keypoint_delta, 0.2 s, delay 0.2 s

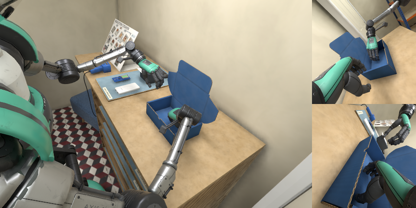R 142 549 543, 30 94 18, -45 -3 89, 71, tips 13 3 124, 21 89 125, 4 89 125, -13 90 122, -27 90 109. L 21 445 726, 31 94 -15, -72 34 61, 41, tips 15 -19 124, 21 -75 125, 4 -75 125, -13 -75 122, -28 -78 109. Base. Camera 1366, 5 61 79, 100 -7 0

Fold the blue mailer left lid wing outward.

R502515500491500511504502484t507506501i502501500m500499500r500500500l500501499 L493499538482497444507483467t500504500i500497500m500497500r500496500l500496500 B500500500
